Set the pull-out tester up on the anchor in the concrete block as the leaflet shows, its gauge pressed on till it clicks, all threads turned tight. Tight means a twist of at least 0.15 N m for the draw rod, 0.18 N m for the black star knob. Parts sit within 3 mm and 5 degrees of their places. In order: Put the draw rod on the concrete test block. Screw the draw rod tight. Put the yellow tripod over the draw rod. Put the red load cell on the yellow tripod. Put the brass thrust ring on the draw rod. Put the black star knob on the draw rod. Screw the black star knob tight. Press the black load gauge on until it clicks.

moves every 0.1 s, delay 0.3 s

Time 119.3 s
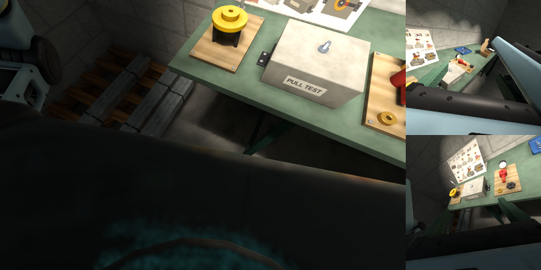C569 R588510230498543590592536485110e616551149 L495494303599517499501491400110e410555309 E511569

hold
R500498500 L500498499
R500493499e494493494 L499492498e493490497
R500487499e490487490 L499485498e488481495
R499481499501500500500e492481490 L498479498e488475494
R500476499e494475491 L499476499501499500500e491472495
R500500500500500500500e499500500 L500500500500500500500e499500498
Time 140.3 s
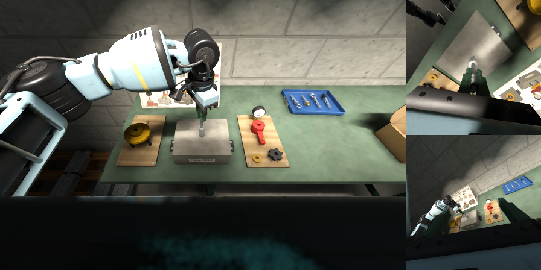C553 R587512247480523595593535511110e622569171 L498593335499600499450500587022e427544307 E500553

L501500500500466499500
L500500500500451499500
L499500500500446500500
L500500500500446500500
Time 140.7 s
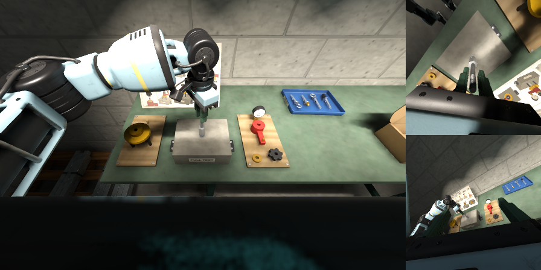C553 R587512247480523595593535511110e622569171 L499593335499600500443500582022e427544307 E500553

L501500500500447500500
L500500500500445499500
L500500500500446499500
L500500500500446500500
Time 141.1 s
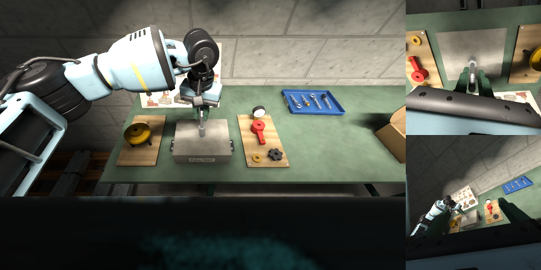C553 R587512247481523595593535511110e622569171 L499593335499600500402499519022e427545307 E500553

L500500500500446500500
L500500500500446500500e499498500
L500501500500446500500
L500500500500446499500
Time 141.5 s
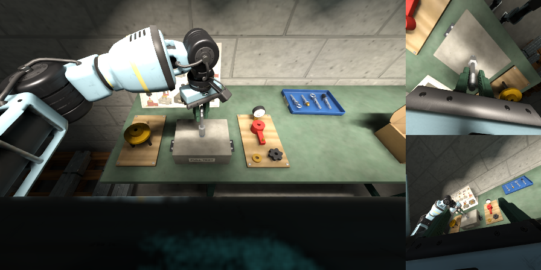C553 R587512247480523595593535511110e622569171 L499593335500600500420499440022e427545307 E500553

L500499500500446499500
L500500500500446500500
L500501500500447500500
L500500500500445500500
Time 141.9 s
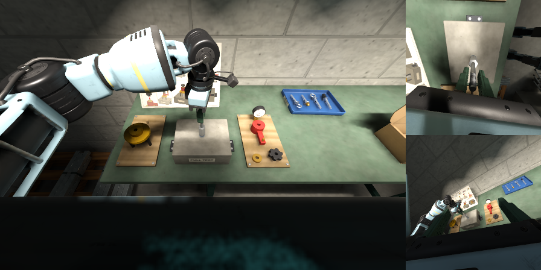C553 R587512247481523595593535511110e622569171 L499593335500600500490500400022e427545307 E500553

L500500500500445500500
L500500500500447500500
L500500500500446500500
L500500500500446500500
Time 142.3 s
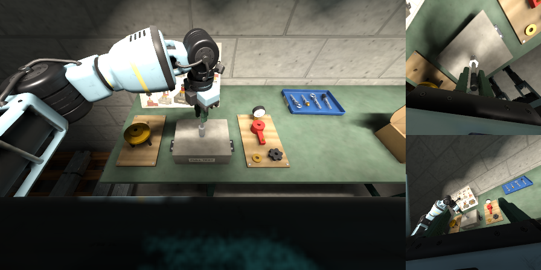C553 R587512247480523595593535511110e622569171 L499593335500600500567500426022e427546307 E500553

L500500500500446500500
L500500500500445500500
L500500500500446500500
L500500500500446500500
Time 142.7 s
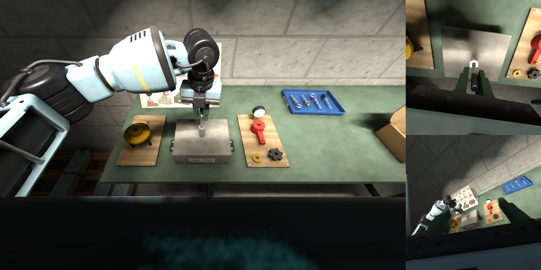C553 R587512247480523595593535511110e622569171 L499593335500600500600500509022e427546307 E500553

L500500500500446500500
L500500500500445500500
L500500500500446500500
L500500500500459500500
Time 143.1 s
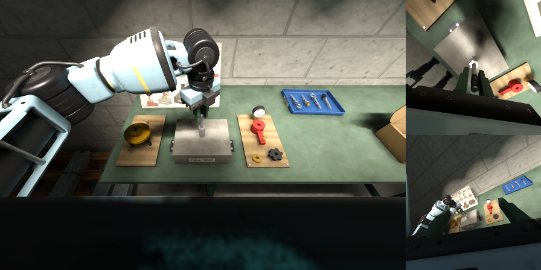C553 R587512247480523595593535511110e622569171 L499593335499600499561501579022e427547307 E500553

L500500500500481500500
hold
hold
L500500500500500500479
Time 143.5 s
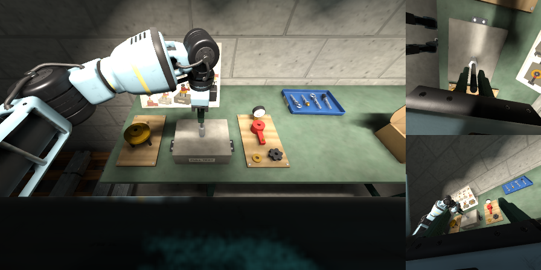C553 R587512247480523595593535511110e622569171 L499593335499600499500501600022e428548307 E500553

hold
hold
hold
hold
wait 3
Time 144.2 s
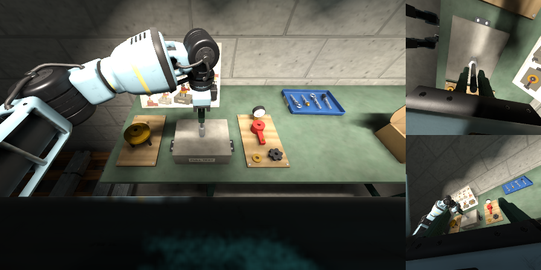C553 R587512247480523595593535511110e622569171 L499593335499600499496501600019e428548307 E500553

L500500499500512500500
L500500499500534500500
L500500499500549500500
L500500499500554500500
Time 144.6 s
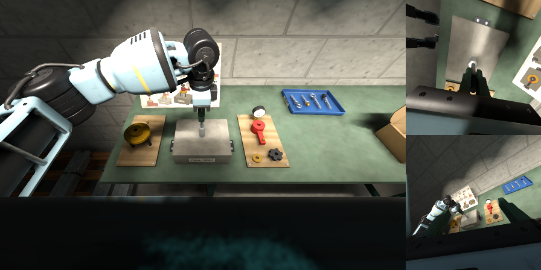C553 R587512247480523595593535511110e622569171 L499593335499600499499501600012e428548307 E500553

L500500499500555500500
L500500498500555500500
L499500498500555500500
L499500498500555500500
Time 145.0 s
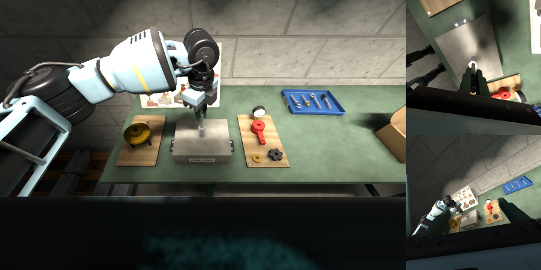C553 R587512247480523595593535511110e622569171 L499593335500600500565501576012e427547307 E500553

L499499498500555500500
L499499498500555500500
L498499498500555500500
L498499498500555500500
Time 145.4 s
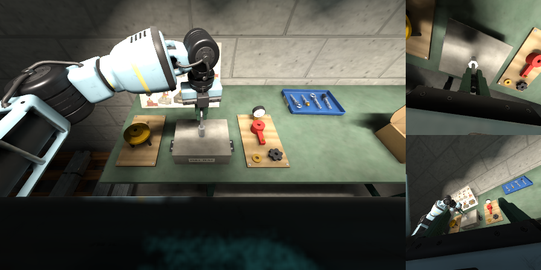C553 R587512247480523595593535511110e622569170 L499593335500600500600500503012e427547307 E500553

L498499498500555500500
L497499498500554500500
L497499498500554500500
L497499498500555501500
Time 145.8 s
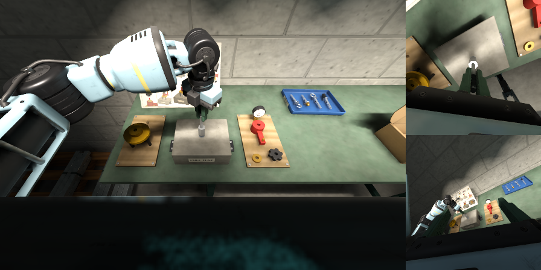C553 R587512247480523595593535511110e622569170 L499593335500600500570500428012e427546307 E500553

L497499499500556501500
L497499499500555501500
L497499500501554501500
L497499500501554501500
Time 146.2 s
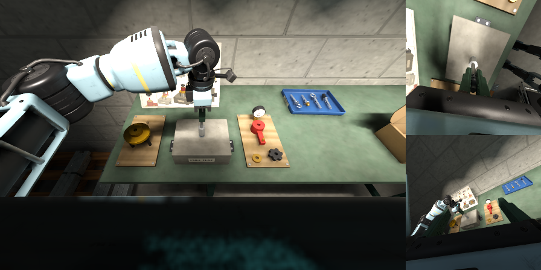C553 R587512247480523595593535511110e622569170 L499593335500600499494499400012e427546307 E500553

L497499500501554500500
L497499500501555500500
L497499501501555500500
L498499501501555500500
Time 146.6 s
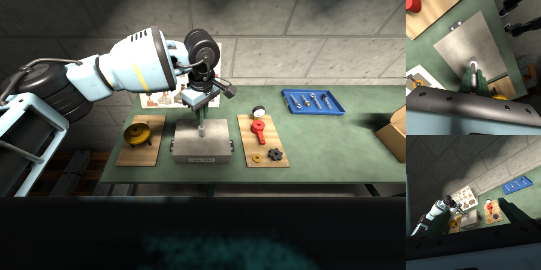C553 R587512247480523595593535511110e622569171 L499593334500600499423499437012e427545307 E500553

L498499501501555500500
L498498501501555500500
L499498501501555500500
L499498501501555500500
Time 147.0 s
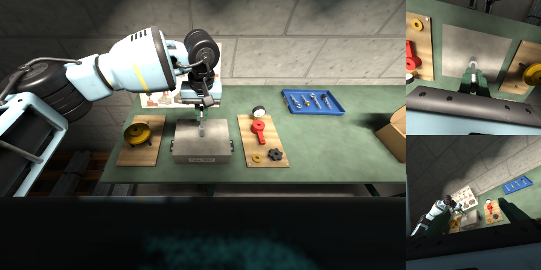C553 R587512247480523595593535511110e622569171 L499593334500600499403500524012e427545307 E500553

L499498501501542500500
L500498500501520500500
L500498500
hold
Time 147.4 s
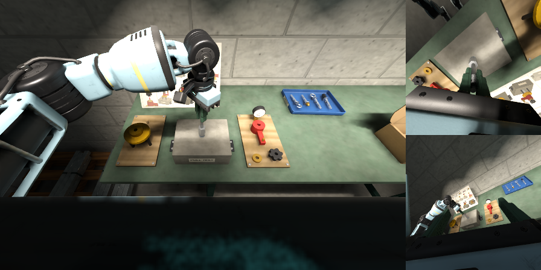C553 R587512247480523595593535511110e622569171 L499593334499600499442500581012e427545307 E500553

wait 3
L500497500
L500496500
hold
hold
L500496500501500500510
hold
L500499499500500500500
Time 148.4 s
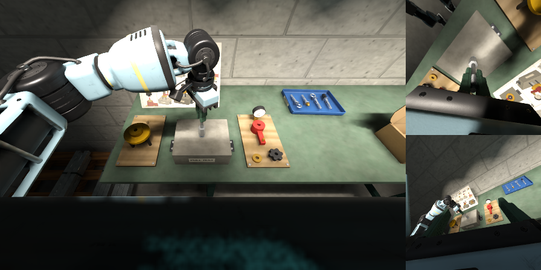C553 R587512247480523595593535511110e622568170 L499593334499600499450500587012e427545307 E500553

hold
L500501500500488500500
L500500500500466500500
L499500500500450500500
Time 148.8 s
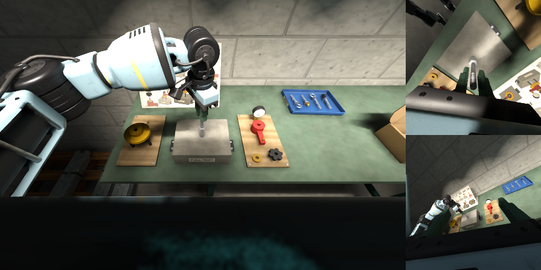C553 R587512247480523595593535511110e622569171 L499592335500600500450500587022e427544307 E500553

L500500500500446500500
L500500500500445500500
L500500500500446499500
L500500500500447499500
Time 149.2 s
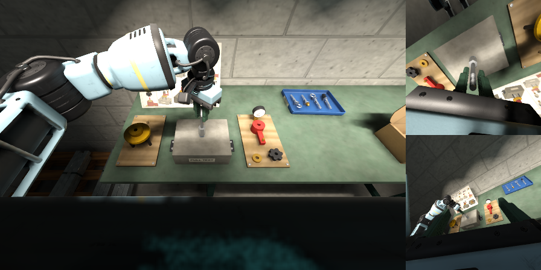C553 R587512247480523595593535511110e622569171 L499592335499600499418500557022e427544307 E500553

L500500500500446500500
L500500500500446500500
L500500500500446500500e500497499
L500500500500446500500
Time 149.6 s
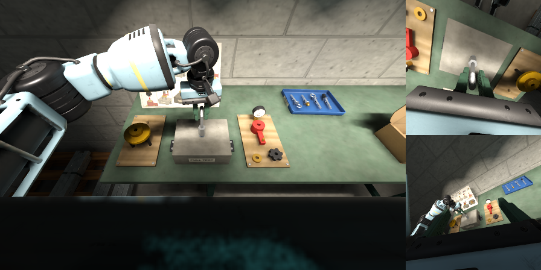C553 R587512247480523595593535511110e622569171 L499592335500600500403500478022e427545307 E500553

L500500500500446500500
L500501500500446500500
L500499500500445500500
L500499500500445499500
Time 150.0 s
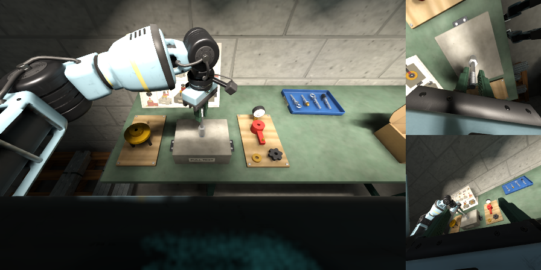C553 R587512248480522595593535511110e622569171 L499592335500600500450500413022e427545307 E500553

L500500500500445500500
L500500500500446500500
L500500500500446500500
L499500500500446500500
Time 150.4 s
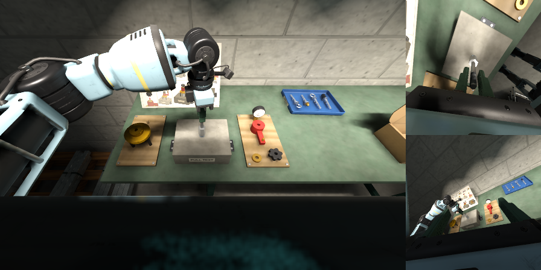C553 R587512248481523595593535511110e622569171 L499592335500600499531499405022e427545307 E500553

L500500500500446500500
L500500500500447500500
L500500500500445500500
L500500500500446500500
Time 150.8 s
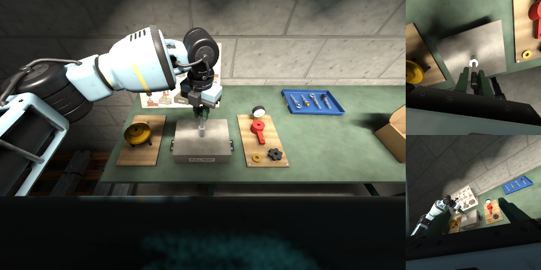C553 R587512248481523595593535511110e622569171 L499593335500600499591500459022e427546307 E500553

L500500500500446500500
L500500500500446500500
L500500500500446500500
L500500500500446500500
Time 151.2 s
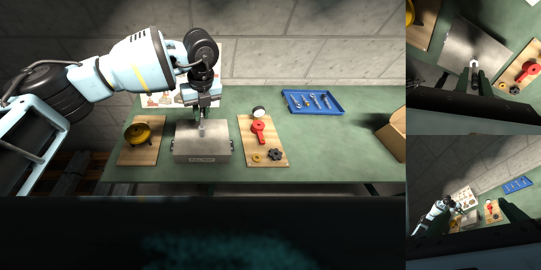C553 R587512248480523595593535511110e622569171 L499593335500600499588500548022e427547307 E500553

L500500500500446500500
L500500499500458500500
L500500500500480500500
L500500500500495500500
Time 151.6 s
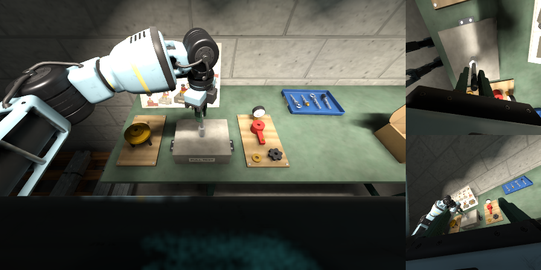C553 R587512248480523595593535511110e622569171 L499593335500600500534500594022e427547307 E500553

hold
L500500500500500500479
hold
hold
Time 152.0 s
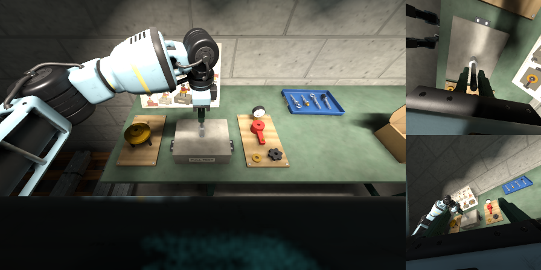C553 R587512248480523595593535511110e622569171 L499593335500600500496500600022e427548307 E500553

hold
L500500499500513500500
L500500499500535500500
L500500499500550500500
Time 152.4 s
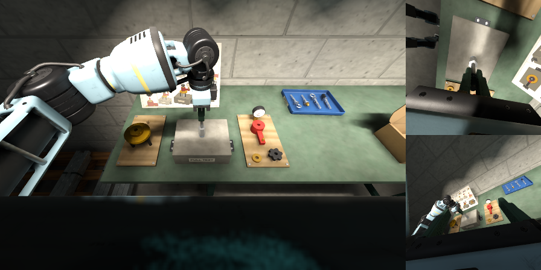C553 R587512248480523595593535511110e622569171 L499593335500600500496500600012e427548307 E500553

L500500498500554500500
L500500498500556500500
L500500498500555500500
L500500497500556500500
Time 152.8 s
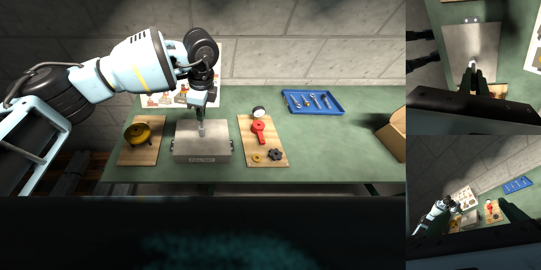C553 R587512248480523595593535511110e622569171 L499593335500600500548501588012e427547307 E500553

L499500497500555500500
L499500497500555500500
L499500497500555500500
L498499497500556500500
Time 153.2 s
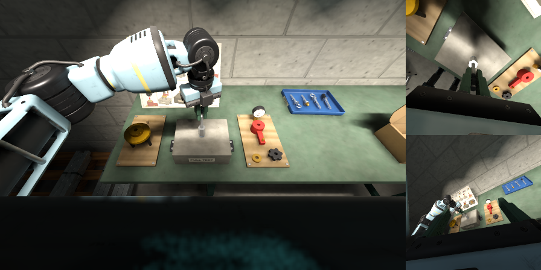C553 R587512248480523595593535511110e622569171 L499593335500600499594500534012e427547307 E500553

L498499497500555500500
L497499497500556500500
L497499497500555500500
L497499498500555501500
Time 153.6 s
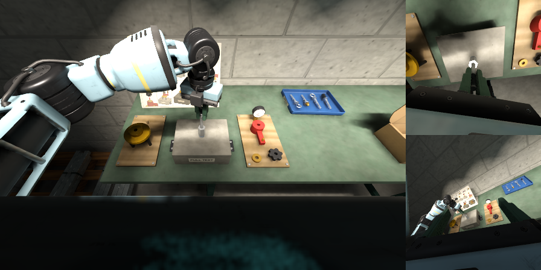C553 R587512248480523595593535511110e622569171 L499593335500600499589500454012e427546307 E500553

L497499498500555501500
L496499498500556501500
L496499499500555501500
L496499499501555501500
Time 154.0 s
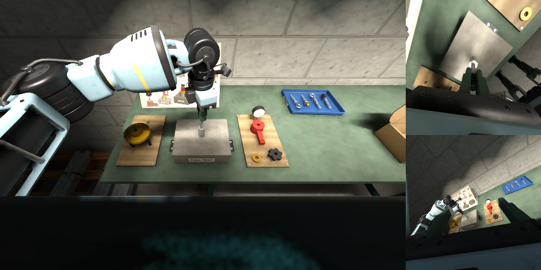C553 R587512248480523595593535511110e622569171 L499593335500600499526499403012e427546307 E500553

L496499500501555501500
L497499500501554501500
L497499500501555501500
L497499500501555500500
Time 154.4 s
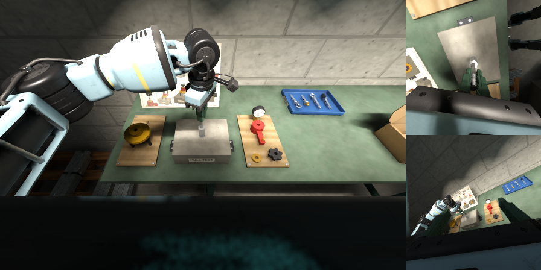C553 R587512248480523595593535511110e622569171 L499593335500600499445499416012e427545307 E500553

L497499501501554500500
L498499501501555500500
L498499501501555500500
L499499501501554500500
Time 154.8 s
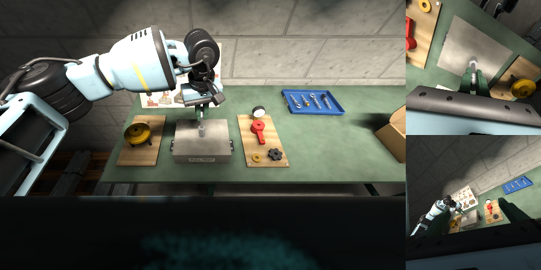C553 R587512248480523595593535511110e622569171 L499593335500600499400500494012e427545307 E500553

L499498501501555500500
L499498500501542500500
L500498500501519500500
hold
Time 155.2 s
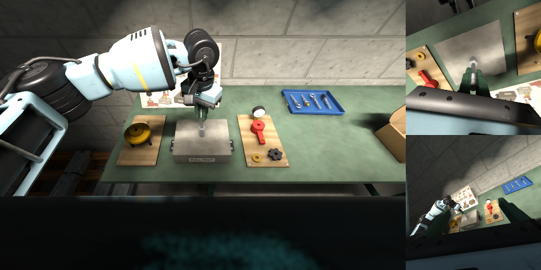C553 R587512248480523595593535511110e622569171 L499593335500600499428500570012e427545307 E500553

hold
L500498500501500500510
hold
hold
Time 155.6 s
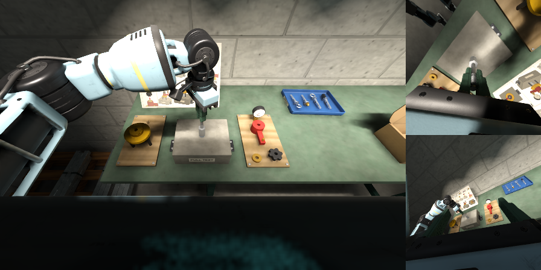C553 R587512248480523595593535511110e622569171 L499593335499600499450500587012e427545307 E500553

hold
L500501500500496500500
L500501500500477500500
L500500500500457499500
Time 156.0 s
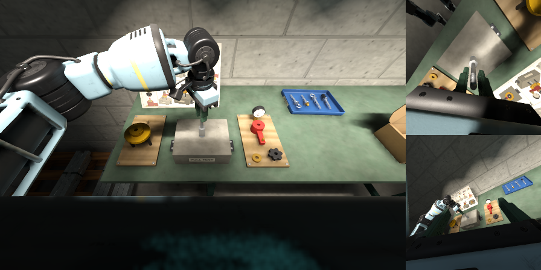C553 R587512248480523595593535511110e622569171 L499592335499600500450500587022e427544308 E500553

L500500500500447499500
L500500500500446500500
L500500500500446500500
L500500500500446499500
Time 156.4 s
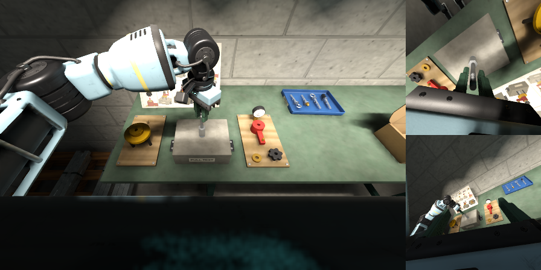C553 R587512248480523595593535511110e622569171 L499593335500600500424500565022e427545307 E500553

L500500500500446499500
L500500500500446500500
L500500500500445500500
L500500500500445500500e499497500
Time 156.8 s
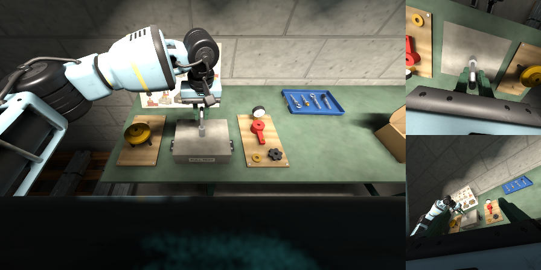C553 R587512248480523595593535511110e622569171 L499593335500600500401500488022e427545307 E500553

L500500500500447500500
L500500500500446499500
L500499500500445499500
L500500500500446500500
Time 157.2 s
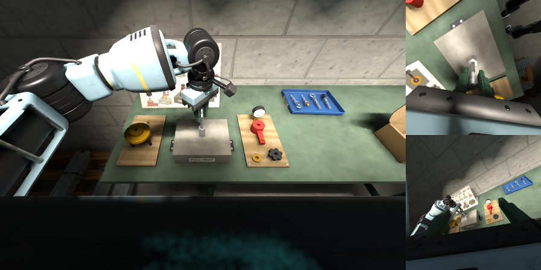C553 R587512248481523595593535511110e622569171 L499593335499600500442500418022e427545307 E500553

L500500500500446500500
L500500500500446500500
L500500500500446500500
L500500500500445500500
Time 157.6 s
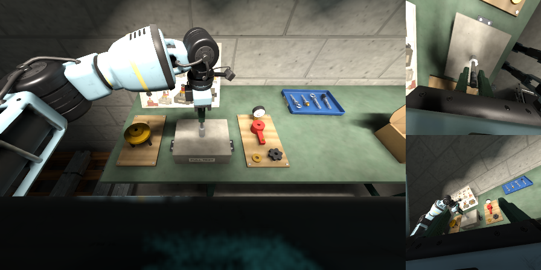C553 R587512248481523595593535511110e622569171 L499592335499600500521500402022e427545307 E500553

L500500500500445500500
L500500500500446500500
L500500500500447500500
L500500500500446500500
